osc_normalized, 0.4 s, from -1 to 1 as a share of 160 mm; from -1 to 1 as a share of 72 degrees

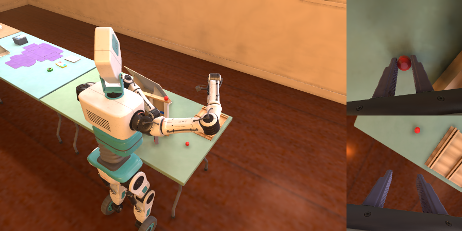R 431 -397 355, 0 0 -100, 92 40 0, 52. L 309 -67 26, 0 0 -100, 66 75 0, 28. Base. Camera -609 -839 1334, 62 42 -66, 57 -82 1

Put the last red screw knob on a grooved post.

[-0.009, 0.163, -0.334, -0.001, 0.000, 0.466, 0.17, -0.002, -0.003, 0.450, 0.002, 0.001, 0.147, 0.99, 0.000, 0.000, 0.000]
